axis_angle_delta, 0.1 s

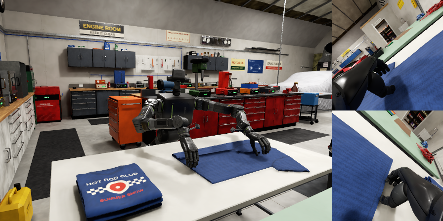R 686 -236 836, -5 0 -100, 100 1 -5, 44, tips 15 17 124, 21 76 126, 4 76 125, -13 77 122, -27 79 109. L 745 204 845, 48 -5 -88, -87 9 -48, 45, tips 15 -17 124, 21 -77 125, 4 -77 126, -12 -77 122, -27 -79 109. Base. Camera 1573 -789 1287, -90 41 -16, 42 91 1

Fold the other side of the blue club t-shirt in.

right position: 0.2 0.0 -0.1; rotation: -0.04 0.98 0.19 0.2; gripper: 4.4; thumb: 0.0 -0.1 0.0; index: 0.0 0.0 0.0; middle: 0.0 0.1 0.0; little: 0.0 0.0 0.0
left position: 0.2 0.0 -0.2; rotation: 0.12 0.99 -0.07 0.2; thumb: 0.0 0.0 0.0; index: 0.0 -0.1 0.0; middle: 0.0 0.0 0.0; ring: 0.0 0.0 0.0; little: 0.0 0.0 0.0
base: 4.5 1.0 -2.6
